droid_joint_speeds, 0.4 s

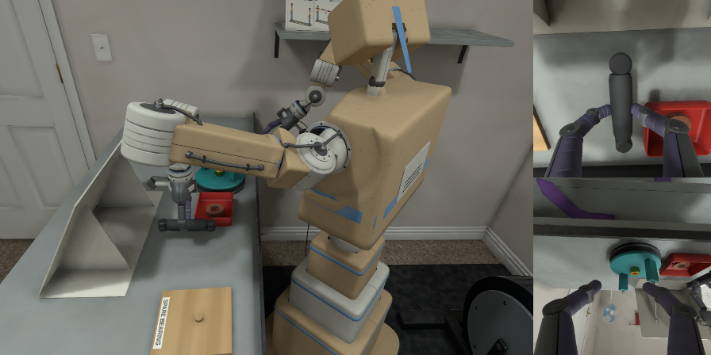R joints 122 14 -109 132 -51 -30 73, 383 -13 147, 53 47 -71, -67 75 0, 60, tips 0 -38 146, 0 38 147. L joints 127 56 -129 122 -73 11 -77, 327 373 59, 0 0 -100, 67 -74 0, 24, tips 0 20 145, 0 -21 145. Torso joints 456. Base. Camera -258 780 653, 52 -67 -54, -77 -63 4

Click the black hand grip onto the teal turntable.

[0.00, 0.00, 0.00, 0.00, 0.00, 0.00, 0.00, 0.52, 0.000, 0.000, 0.000, 0.000, 0.000, 0.000, 0.06, -0.60, 0.23, -0.31, 0.03, 0.40, -0.11, 0.93, 0.000, 0.000, 0.000, 0.000, 0.000, 0.000, 0.000, 0.000, 0.000, 0.000]
